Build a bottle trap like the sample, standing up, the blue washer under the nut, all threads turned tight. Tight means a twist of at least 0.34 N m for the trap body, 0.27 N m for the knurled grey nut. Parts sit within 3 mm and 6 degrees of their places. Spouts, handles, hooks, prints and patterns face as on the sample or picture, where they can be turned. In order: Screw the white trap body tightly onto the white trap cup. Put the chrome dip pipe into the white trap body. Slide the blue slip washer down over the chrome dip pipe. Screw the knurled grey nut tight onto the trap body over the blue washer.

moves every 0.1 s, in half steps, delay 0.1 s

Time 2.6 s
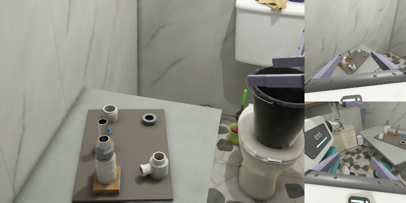C535 R639649516460543419423533555128e717674574 L560611430426537556563510577128e602646348

hold
B503500504
B510500514
B520500527
B530501541
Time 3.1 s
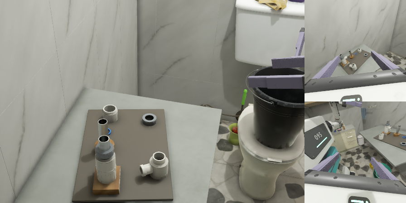C535 R633649516464543418421533552128e708674578 L558610427424537553560510580128e603646347

L496502499 B539502552
R496500499 B545503561
B550503568
B553503572
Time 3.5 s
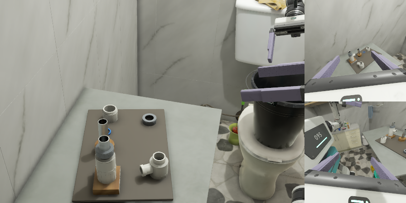C535 R609649514477543413414533539128e680674586 L549611414416537540547510588128e606646343

L500500500 B553504573
B552504571
B549503567
B544502560
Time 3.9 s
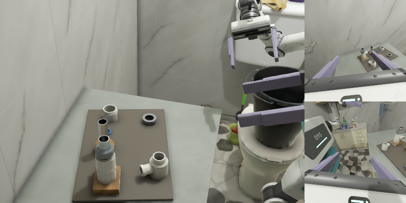C535 R577649505497543410408533519128e630674590 L540611394410537521526510596128e611646338

B537502551
B529502540
B519501527
B509500514
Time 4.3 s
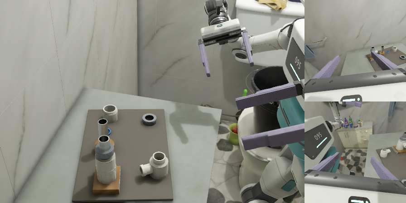C535 R557649495510544411406533505128e594674587 L536611380408537508512510599128e616646335

R503500503 L501498504
hold
L500500500
hold
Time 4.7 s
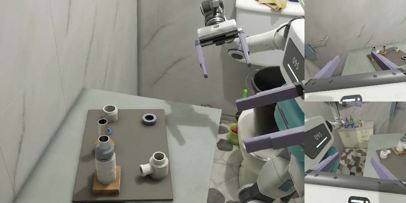C535 R556649494511543411406533504128e589674586 L536611380407537506511510599128e617646334

R500500500
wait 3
L499502502
L497506503501502498500
L492510506501502496500
L490514508500502494500e490500499
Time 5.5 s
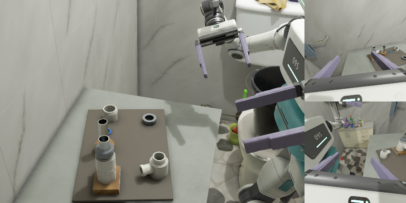C535 R556649494511543411406533504128e589674586 L536611380408538507512509599128e617646334

L489520511500504494500e485504502
L486524515500506492500e487504501
L485530519501506490500e487500501
L483532522499506489500e485500500
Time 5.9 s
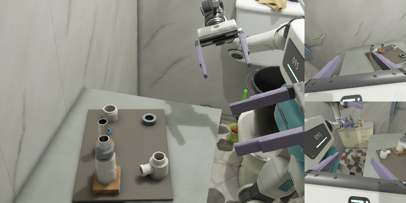C535 R556649494511543411406533504128e589675586 L533615382410542510515509599128e615646334

L483536524499506489500e485498502
L482538526499508487500e483500502
L482542528497508487500e479500502
L484544529497508487500e478498504
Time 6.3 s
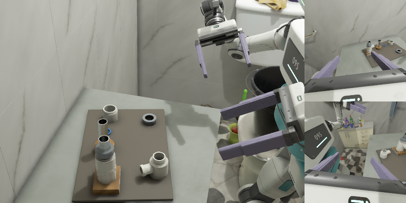C535 R556649494511544411406533504128e589674586 L529624388415551514521508597128e610645335

L486546529498510485500e478498504
L486546529496510484500e479496502
L488546528495508486500e478496504
L493544527495508486500e480494505
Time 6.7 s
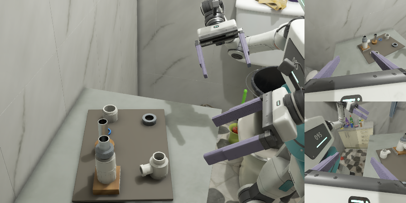C535 R556649494511544411406533504128e589674586 L526635395423561518528508596128e606644336

L495544526495508486500e482496503
L494542523495506488500e482494503
L497540520493506488500e485494500
L498536516495506488500e489490501
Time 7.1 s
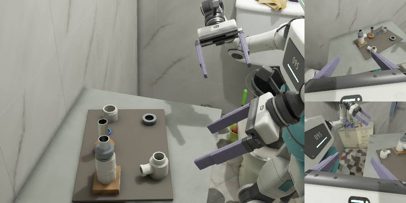C535 R556649494511544411406533504128e589675586 L524644400430569519534509594128e602643336

L498532514494504490500e489490501
L499528510494504492500e489492503
L502524509496504493500e496496499
L501518504497502495500e496498501
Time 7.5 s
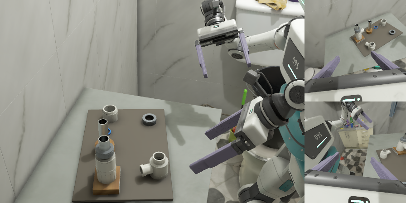C535 R556649494511543411406533504128e589674586 L524651403436575518538510592128e600641337

L501512502499500496500e496498501
L501506502499500498500e498496499
hold
L500500500
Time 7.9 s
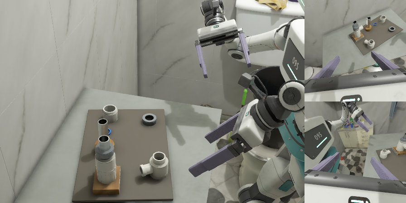C535 R556649494511543411406533504128e589674586 L524653403438577517539510592128e599641337

hold
hold
R476512506501508504460 L500500500529464491500
R449524511500516508460 L498502501554434484460
R429534516499520510460 L490514514539442480460
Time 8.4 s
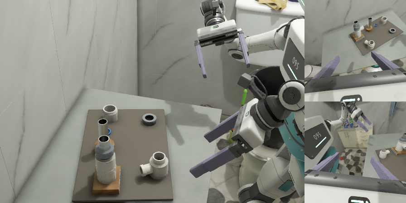C535 R552651495507544410405531508128e591675587 L524653403438577517521495598128e599641337

R414540520499520510500 L483526531513464475460
R404546524499520510460 L472538550501476473460e387510558
R402548525499520510476 L467546561499480473460e403482558
R404548525499522510500 L466550565499478473473e416472556
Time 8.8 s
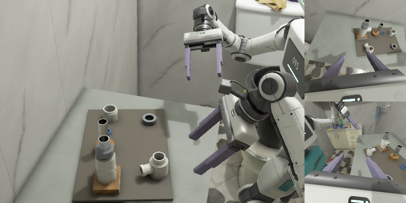C535 R533660500490543410405524522076e593679585 L519660412450586511492483598073e576643349

R402548525501522511500 L463552569501478475500e426470558
R400548524501520511500 L460554572501478475500e434466561
R400546524499520510500 L460554572501478473500e438466566
R402546525499522510500 L462554570503478474500e442484575
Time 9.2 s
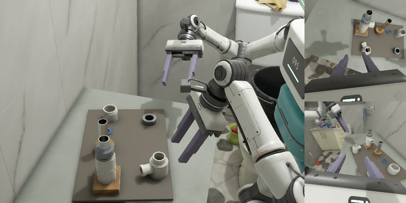C535 R511670505474541413408517536076e591682580 L511672427467594503472487595057e560636363

R402546525501522511500 L463556569502480476500
R401544527501522511500 L468556564502480476500
R401544527499522510500 L475552553503478474500
R402548525499522510500 L486546538503478474500
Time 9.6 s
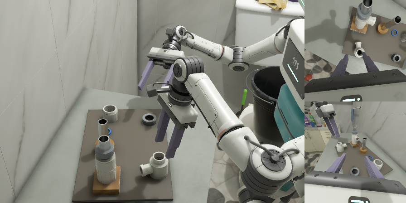C535 R493679510459539417413511548076e588684576 L504682439483599500456493590057e551637377

R402546523499522510500 L494538521502480478500e487504538
R410546519501520511500 L499522510504488486500
R421544516501520511500 L499506504503496497500
R440538508499522510500
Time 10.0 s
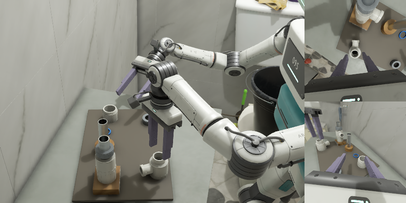C535 R470692515444535425421504561076e581686567 L502690445501600500443500582057e548638387

R458526501499522510500
R479514500500514506500
hold
hold
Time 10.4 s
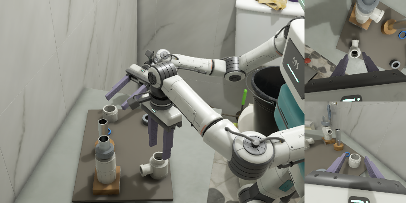C535 R462697516433531432429500570076e581688564 L502690445500600501443500582057e548638387

hold
R489516489 L501520498
R477536477e482506466 L501538496
R476544475 L501538496
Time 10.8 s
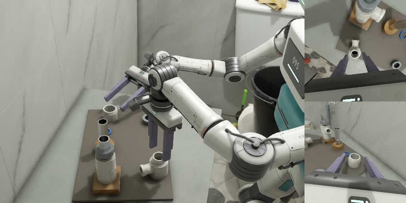C535 R460701513433531432429500570076e579689561 L502694445500600500443499582057e548640386

R481542480 L501526498500500500471
R487532486 L500512500
R492524492500500500460 L498504499
R495512495500500500460
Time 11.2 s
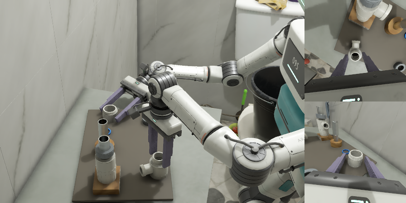C535 R457708510433531432429500570076e577689556 L502698444500600501443499582038e548642386

R496504499500502500460
hold
hold
R500500500500498500460
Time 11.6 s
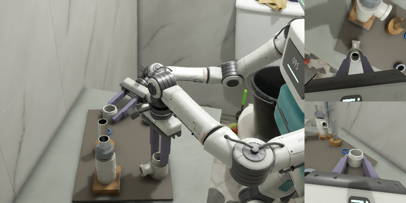C535 R456708510433531433429500571054e577689555 L502698444500600500443500582037e548642386

R502500501500498500490
R502500501500500500490
R500500500500502500490
hold
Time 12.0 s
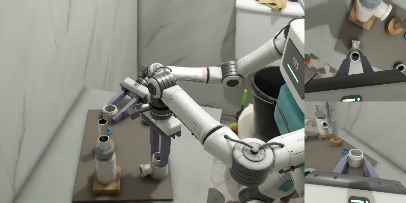C535 R456708510433531433429500571054e577689555 L502698444500600500443500582037e548642386

hold
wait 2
R514486487 L500480500500490500500
R530472473 L499458504500480500500
R549470457 L499440510500476500500
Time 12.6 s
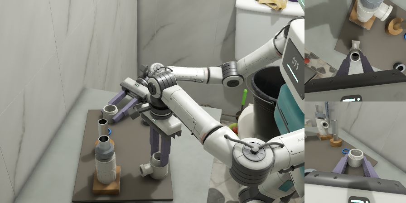C535 R458707508433531433429500571054e580691557 L502695444500600501439499579037e548640387

R560476446 L502436517498476499500e491448518
R566484441e526516503 L499438533498478499500e490440528
R566488439e545528494 L497444547500478500500e491442539
R569496438e547534486 L496462559500476500500e490460551
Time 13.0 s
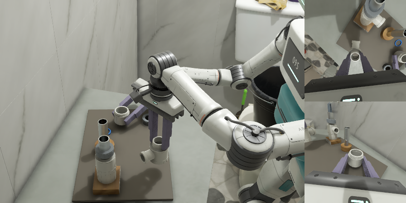C535 R471702496433532433429500571054e590696558 L501681450500600500426500567037e546628393

R567500437e546530484 L496476567500476500500e491476562
R566504439e545526481 L497488572502478501500
R566512441e548526476 L497500570502478501500
R561518442e547524473 L496516559499478502500
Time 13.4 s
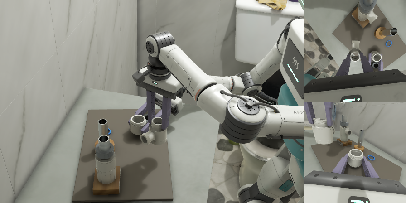C535 R487702483433531433430500571054e601703554 L501677465501600500415500553037e544625407

R556522449e545520473 L497528547499476502500
R539524463500498500500e534514480 L497530532502476501500
R523524477 L498524522502472501500
R511516491 L499514512500442500500
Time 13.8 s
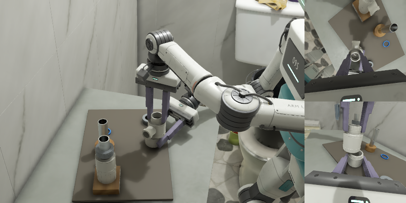C535 R496707474433531433429500571054e608706549 L500682473500600500408500539037e544627414

L501504504500416500500
L500500500500440500500
L501500498500478500500
hold
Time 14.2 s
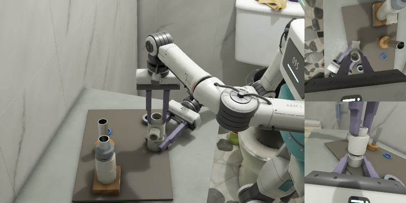C535 R498708473433531432429500570054e609706549 L500683475500600500400500494037e544628415

hold
L498502499501500498500
L496504499
L498508501
